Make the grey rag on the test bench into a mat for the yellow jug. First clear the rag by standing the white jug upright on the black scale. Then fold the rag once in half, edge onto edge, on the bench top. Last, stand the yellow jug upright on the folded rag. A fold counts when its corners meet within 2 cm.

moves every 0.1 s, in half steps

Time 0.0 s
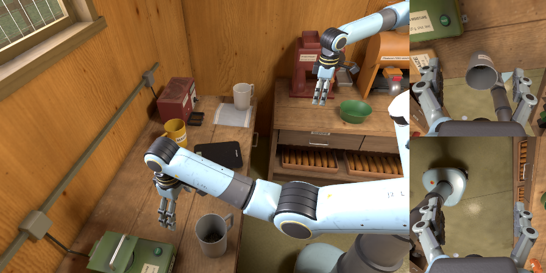C541 R601647460500600499540501592104e678577478 L463656347500600500541500591104e534614316

R500500500500500500460
R492502508502500502460
R478506522504500506460
R460512540504500510460 L502498500
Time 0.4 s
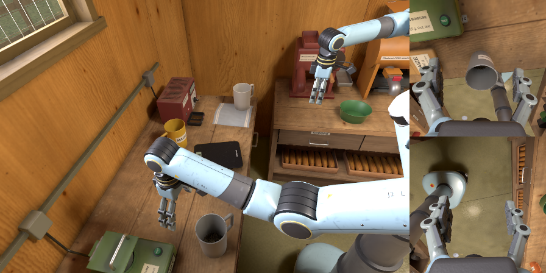C541 R598648463497600501540501592077e678586476 L463656347500600500541500591104e534614316

R446518554506502514460
R434520564510502518468
R428522569512502518500
R425522573512502518500
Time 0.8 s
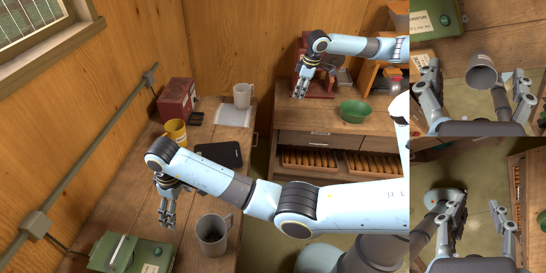C541 R583652477485599506541501591038e671609468 L463656347500600500541500591104e535615316

R423522573512502520500
R425522573512500522500
R425520575512500520500
R425520575514502520500
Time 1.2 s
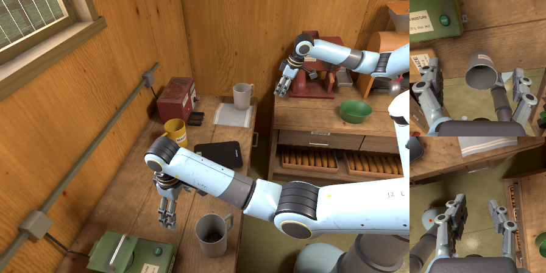C541 R567657493471595513541500591038e659621463 L463656347500600500541500591104e535615316

R423520573514502522500
R425520575512502522500
R425520575512502520500
R425520575514502520500
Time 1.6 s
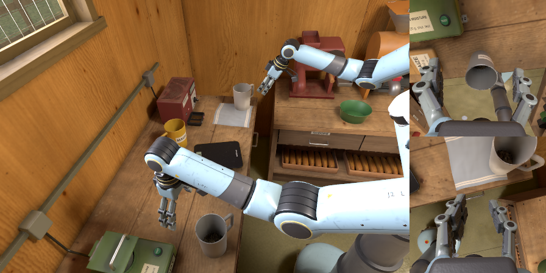C541 R550662508458589520542500591038e645626459 L463656347500600500541500591104e535615316

R425520575514502520500
R431516572512502520500
R438514564512502518500
R452512552510502516500
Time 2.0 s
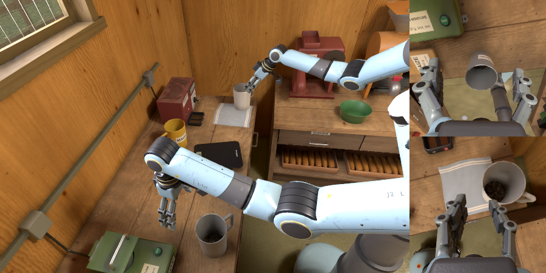C541 R536666522447581526543499590038e630625458 L463656347500600500541500591104e535615316

R466508538508502512500
R482502524
hold
R502498504
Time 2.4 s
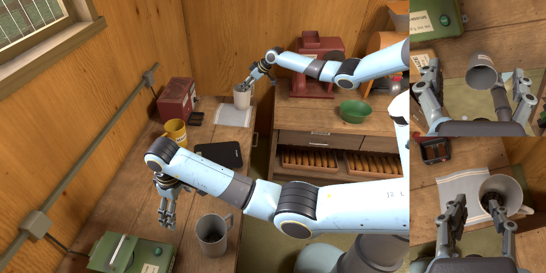C541 R532667526444578528544499590038e624622458 L463656347500600500541500591104e535615316

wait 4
R502498500
hold
R502498500
hold
hold
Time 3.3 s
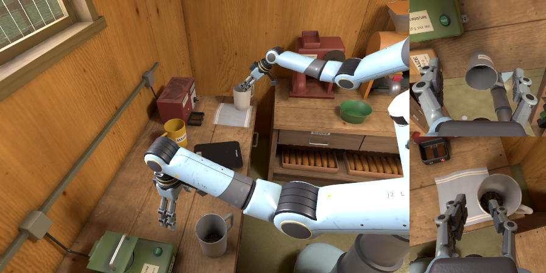C541 R532667526444578529544498590038e624623458 L463656347500600500541500591104e535614316

R492516504500500504500
R484536508502502508500
R476550510502502510500
R474556512502502510500
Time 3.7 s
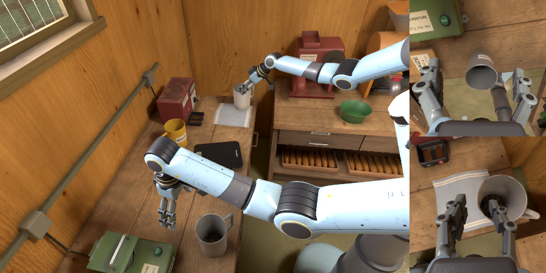C541 R529673528441575530545500589038e621622457 L463656347500600500541500591104e535615316

R478556510502502508500
R484552506
R490542504502500502500
R494532502
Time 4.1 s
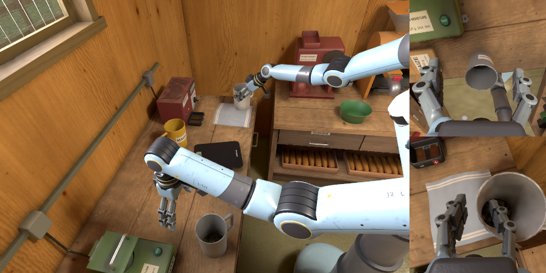C541 R525684530438572531545501589038e611617456 L463656347500600500541500591104e535615316

R498518500
hold
hold
R500500500500500500462
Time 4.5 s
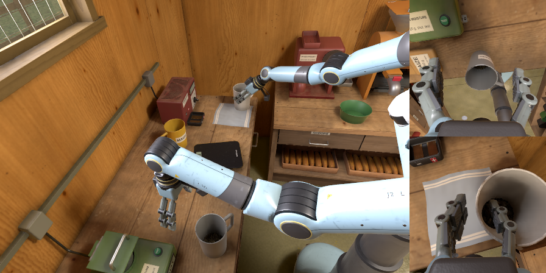C541 R525687530438572531545500589038e609615456 L463656347500600500541500591104e535615316

R500500500
hold
hold
hold
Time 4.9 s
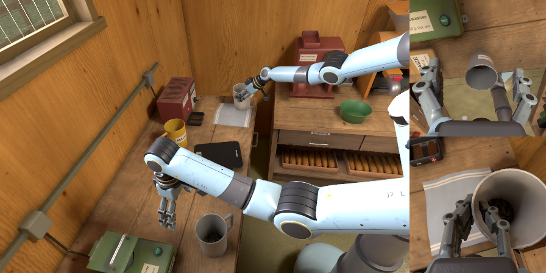C541 R525687530438572531545501589004e608615456 L463656347500600500541500591104e535614316

hold
hold
hold
hold
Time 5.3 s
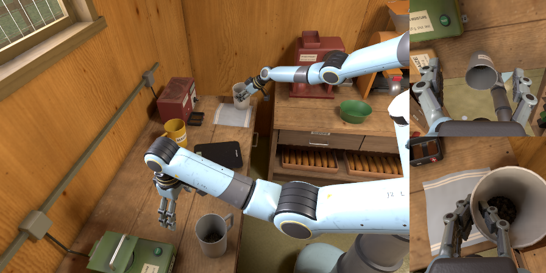C541 R525687530438572531545501589003e608615456 L463656347500600500541500591104e535614316

hold
R500496500
R500486500
R502472500
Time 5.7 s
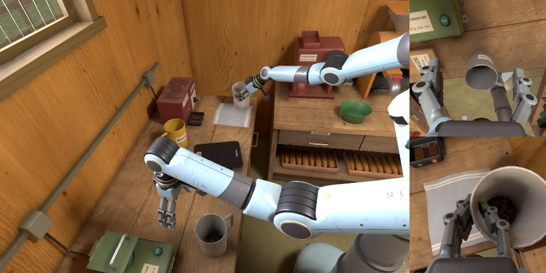C541 R525685530438572531545501589003e609616456 L463656347500600500541500591104e535614316

R502462500
R502460498
R500466498
R500476498
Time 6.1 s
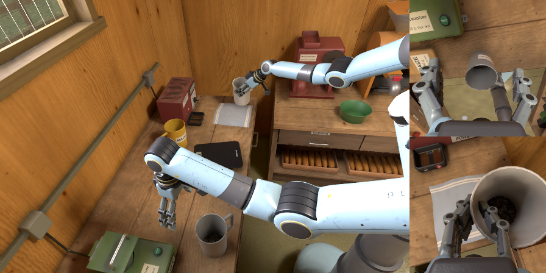C541 R525678530438572531545501589003e614619456 L463656347500600500541500591104e535614316

R500486500
hold
hold
R500496500
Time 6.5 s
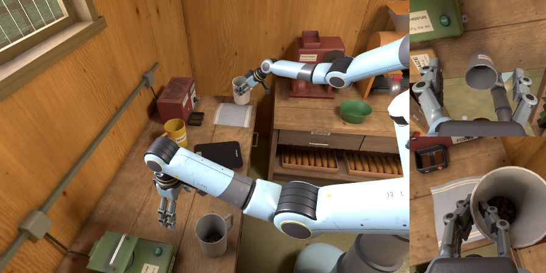C541 R525677530438572531545501589003e615619456 L463656347500600500541500591104e535614316

hold
R500498496
R496498480500498500500
R490498460500494500500
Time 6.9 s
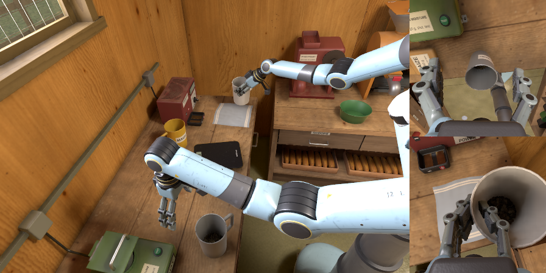C541 R524677528438572530544501590003e616620456 L463656347500600500541500591104e535614316

R482498436500488500500
R477498418498484500500
R475498406498484500500
R473498400498482500500
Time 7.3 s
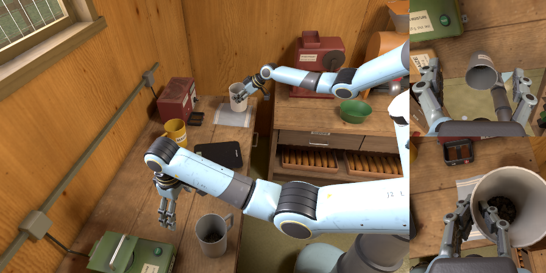C541 R519676510435573523535502594003e619628450 L463656347500600500541500591104e535614316

R471498396498482500500
R471498396498482500500
R473498398498482500500
R473498398498480500500
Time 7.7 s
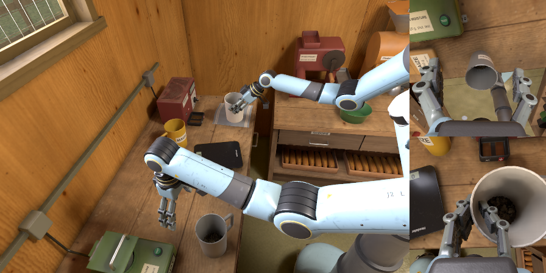C541 R514676488433573513522503597003e620635441 L463656347500600500541500591104e535614316

R471498398498480500500
R471498396496482498500
R473498396498482498500
R473498398498482500500
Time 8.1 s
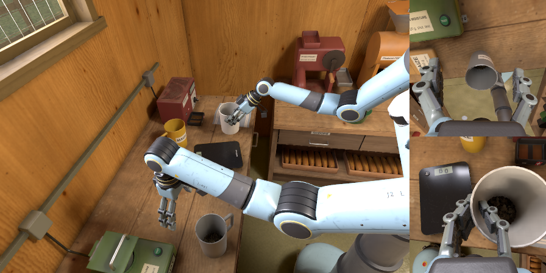C541 R508676466433574503509504600003e617639430 L463656347500600500541500591104e535614316

R475498398498482500500
R473496398498482500500
R473498398498482500500
R473498400496482500500
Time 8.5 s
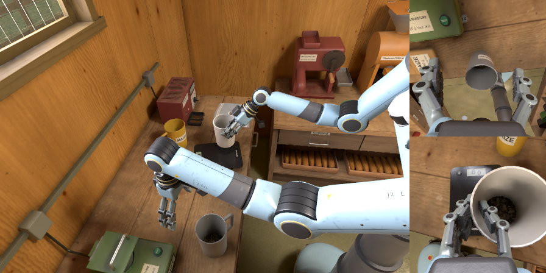C541 R502676444433574493496506600003e613641418 L463656347500600500541500591104e535614316

R477500406496482500500
R479504416498484500500
R486518442500490500500
R494530472500494500500
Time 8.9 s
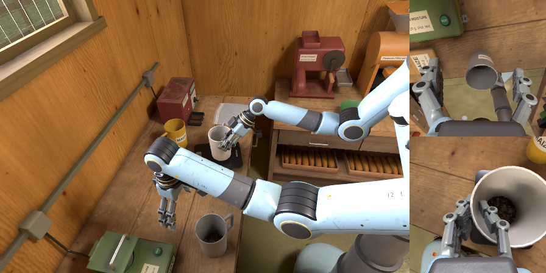C541 R497678429434574486487507599003e609641408 L463656347500600500541500591104e535614316

R500534492
R502528500
R502516502
R504510500
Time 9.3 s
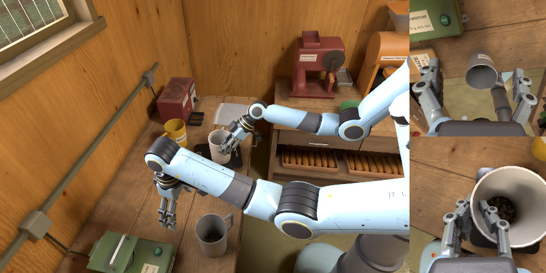C541 R497682428434573485486507599003e609641408 L463656347500600500541500591104e535614316

hold
hold
hold
R500506500500500498528 L498478496502500506500
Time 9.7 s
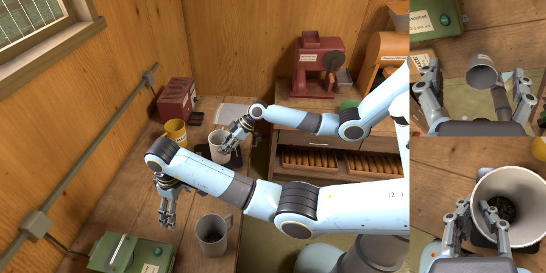C541 R497682428434574485486507599003e609641408 L463656347500600500541500591104e535615316

R498500500 L496456492506500514500
L496442488508500518500
R500494500 L498434484510500520500
R500476500 L498430484510500522500
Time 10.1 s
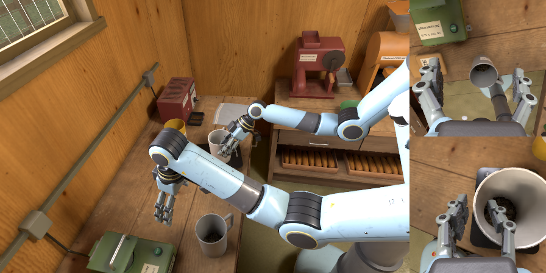C541 R497681428435574485486507599034e608641408 L462643344485599507541500591104e537619313

R500454500 L496430484510500522500
R500428502 L496430484510500520500
R500414508502500500500 L496428484510498520500
R502416532508492494500 L496428484510498522500
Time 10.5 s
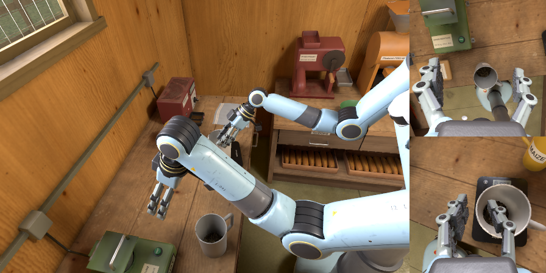C541 R497666430435575486485506599034e607640408 L461628341470594513540500592104e537621309

R504430562516484488540 L496430484510500522500
R505444582522480486540 L496430486510500522500
R509454588524478484540 L496430486510500522500
R515458586526476484540 L496430484510500522500
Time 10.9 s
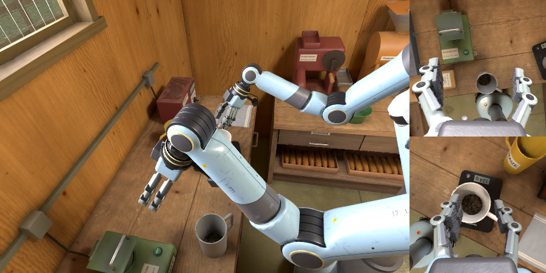C541 R498655447445583490470492595061e600633421 L460613338454587520541500591104e536621305

R519456582526476484540 L496428482510500522500
R525458578524478484529 L496428484510500520500
R529458576524478482500 L496428486510500522500
R533460576526478482500 L496426486510500522500
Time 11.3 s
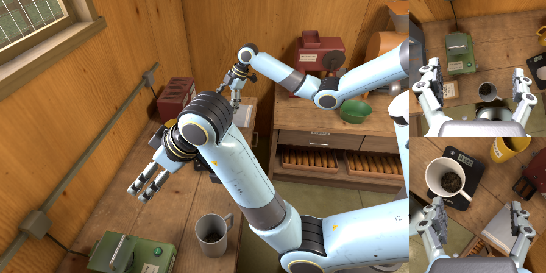C541 R504646464457590497452480586097e595624432 L459597335441576526541500591104e533619300

R533458576526478484500 L498426484510500522500
R533458574524478484500 L498428482510500522500
R533458574524478482500 L498428484510500522500
R533458574526478482500 L496426484510500522500
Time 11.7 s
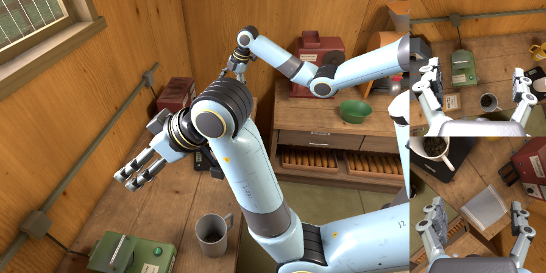C541 R511637480468594508436472571097e593617440 L459582331430564531541500591104e530616295

R531458574526478484500 L496426484510500522500
R533456574524480484500 L498428484510500522500
R537456572524480482500 L498430484510500522500
R542456570526478482500 L500442488508500518500
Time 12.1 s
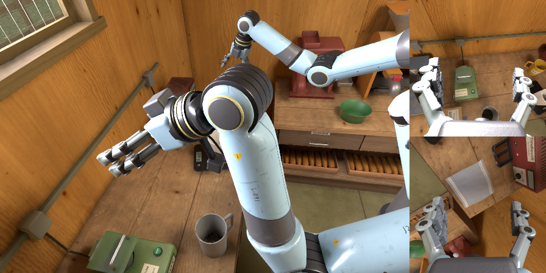C541 R518628496478595521422470554097e592610447 L458567328421550535540500591104e527612289

R544458568526478484500 L500458490506500512500
R546458568526478484500 L500478496504500508500
R550458564524478484500 L500492498
R548460556522480484500
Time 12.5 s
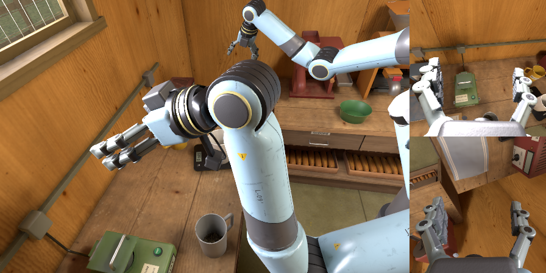C541 R528620510484592535411471535097e595607452 L458563327418545536540500591104e526611286

R544464550520482486500
R534474538516486490500
R522482526512492492500
R512490512
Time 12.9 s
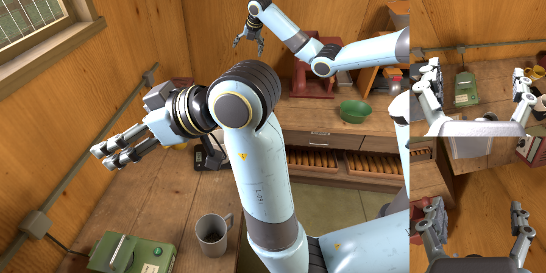C541 R534614518487589543406475523097e598606456 L458563327418545536540500591104e526611286

R504496504
R500500500500500500500
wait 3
L502498498
R502500496
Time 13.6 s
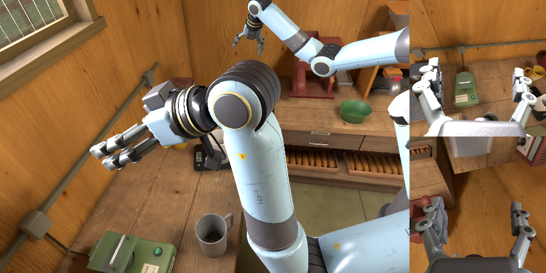C541 R534614518487589543406475523097e598606456 L458563327418545536540500591104e526611286

hold
hold
hold
R500500500
R500506500e500506500 L500504500e500506504
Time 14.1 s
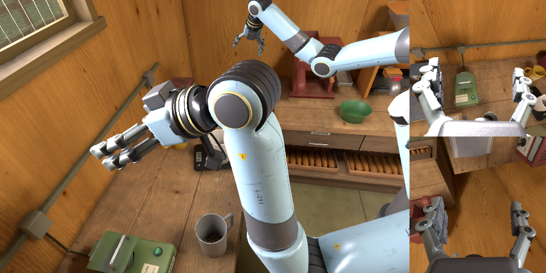C541 R534615518487589543406475523097e598606456 L458563327418545536540500591104e526611286

R500514500e500514500 L502514500e500514504
R500522500e500522500 L502522500e500522502
R500526500e500530500 L500528500e498528500
R502534500e500536502 L500534498e498536502
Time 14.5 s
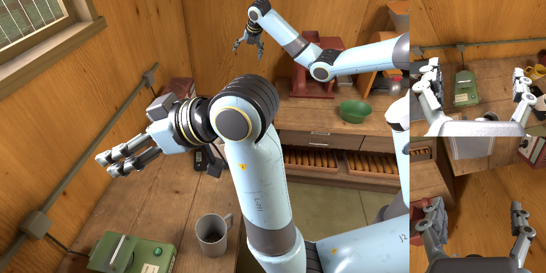C541 R534620518487589543406475523097e598610456 L458568327418545536540500591104e526615286

R502540500e500544502 L500542498e498542500
R502546500e502548500 L502546500e500546500
R500552500e502550500 L502552500e504550498
R500554500e502550498 L500552500e504550498
